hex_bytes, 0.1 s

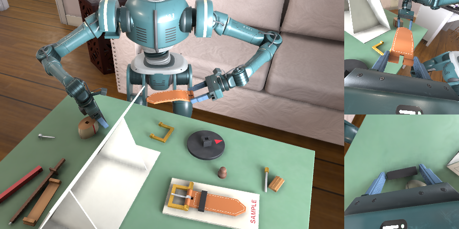R -308 964 1030, 33 93 17, 46 0 -89, 90. L 86 851 1052, -92 39 -8, -9 0 100, 63. Base. Camera 979, 0 67 74, 100 0 0

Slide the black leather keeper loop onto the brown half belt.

7FF7FA80080080080035480080080080080080072B800800800
